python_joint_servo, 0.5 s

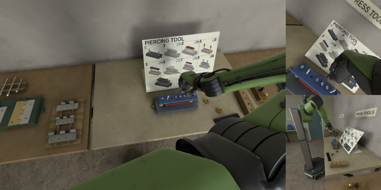R joints -50 101 129 -46 107, 391 -357 170, 8 -4 -100, 99 -14 9, 5, tips 14 37 124, 24 58 126, 6 55 125, -10 41 62. Torso joints 844. Base. Camera 112 -25 733, 48 -19 -86, -37 -93 0
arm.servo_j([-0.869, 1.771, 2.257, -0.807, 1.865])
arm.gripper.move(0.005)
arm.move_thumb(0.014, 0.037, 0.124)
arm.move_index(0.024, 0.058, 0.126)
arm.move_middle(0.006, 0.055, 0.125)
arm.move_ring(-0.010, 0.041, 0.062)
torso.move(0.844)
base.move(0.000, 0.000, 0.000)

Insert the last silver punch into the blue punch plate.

arm.servo_j([-0.888, 1.913, 2.296, -0.690, 1.918])
arm.gripper.move(0.000)
arm.move_thumb(0.015, 0.040, 0.123)
arm.move_index(0.024, 0.056, 0.125)
arm.move_middle(0.006, 0.054, 0.125)
torso.move(0.842)
